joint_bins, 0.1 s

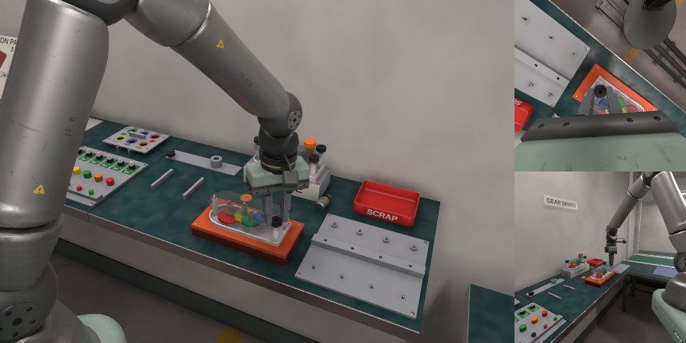R joints 58 22 -1 114 0 44 115, 277 -389 93, 0 0 -100, -11 99 0, 22. Torso joints 517. Base. Camera -342 -247 601, 83 -14 -54, -16 -99 0

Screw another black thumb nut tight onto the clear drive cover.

128 128 128 128 128 128 128 75 128 128 128 128
